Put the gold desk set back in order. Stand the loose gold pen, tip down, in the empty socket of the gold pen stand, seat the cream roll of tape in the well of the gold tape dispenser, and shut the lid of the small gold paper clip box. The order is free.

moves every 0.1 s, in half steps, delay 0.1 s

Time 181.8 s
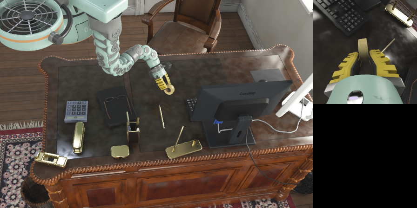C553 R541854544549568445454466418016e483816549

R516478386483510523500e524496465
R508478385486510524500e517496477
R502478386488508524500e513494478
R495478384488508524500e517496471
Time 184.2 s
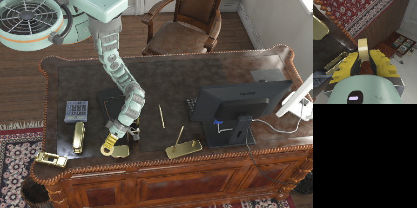C553 R470830438448574457494446416016e494806500

R385492486523510519500e463494443
R384494490525510518500e457496445
R385498494527510518500
R384500499527510518500
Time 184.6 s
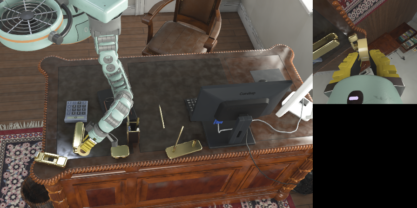C553 R446829435435572475494462408016e487805488

R385504501527512518500
R387510504530512519500
R394518506531512517500
R407528509531512515500
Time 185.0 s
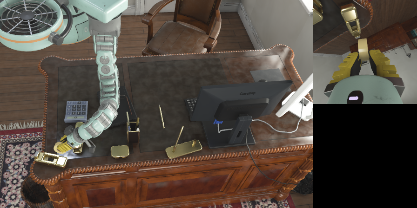C553 R421830436424565496489482402016e472805477

R434536509528510513500
R460538506523508511500
R486526503514504507500
hold
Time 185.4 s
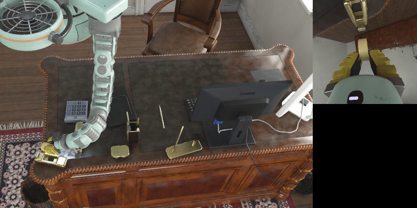C553 R408838438419557515482500402016e463805469

R504502499
hold
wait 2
R502502500
hold
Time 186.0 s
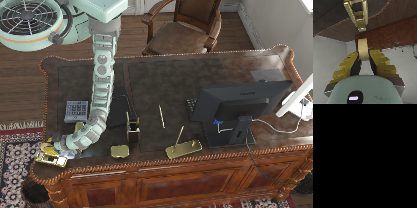C553 R408838437419557515482500402016e462805469

hold
hold
R500504500
R500516500e501514498
R500534500e501530498
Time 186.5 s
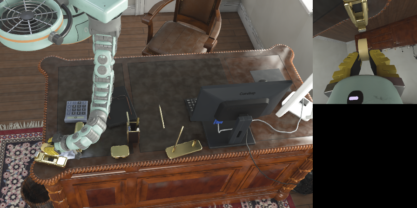C553 R409839437419556515482500402016e463805469

R500548500e500542498
R500550500e500544500
R502546500e500544500
R500542500e500542500
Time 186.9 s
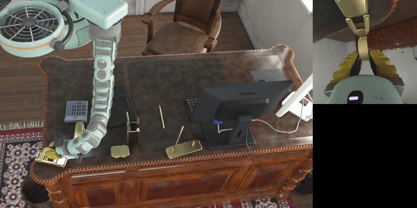C553 R409849437419556515482500402016e463813468

R500538500e500540500
R500528500e500538500
Re500524500
hold
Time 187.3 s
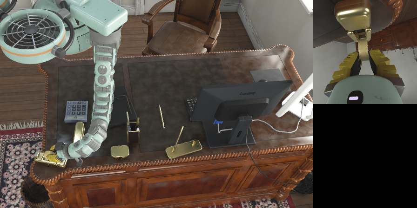C553 R409856437419557514482500402016e463821469

hold
R500502500
hold
hold
R494502501
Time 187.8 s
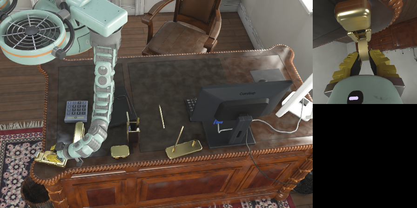C553 R409855437419557515482500402016e463822469

R491502504
R489502507
R491502506
R493504504
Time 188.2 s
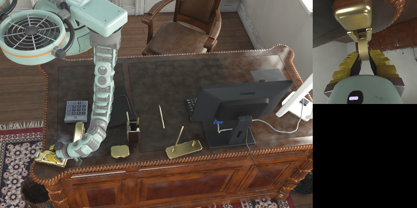C553 R407856438419557515482500402016e462823469

R493506504
R497508503500500498500
R499510502
R500512500
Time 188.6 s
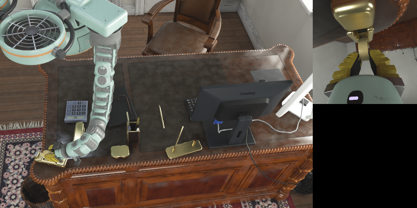C553 R406857439419557514483500402016e461823470

R500512500
R500510500
R500510500500500500500
R500510498
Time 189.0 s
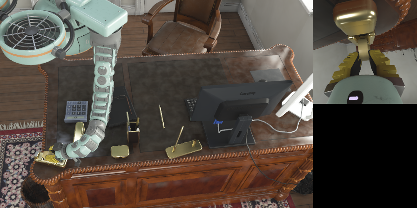C553 R406859439419557515482500402016e461824470

R500512498
R500512500
R500512502
R500512500
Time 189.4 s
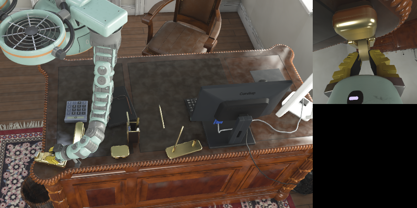C553 R406862439419557515482500402016e460824469

R500512500
R500510500
R500500500
hold
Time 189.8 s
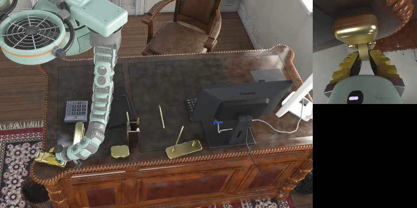C553 R406863439419556515482500402016e460824469

hold
hold
hold
hold
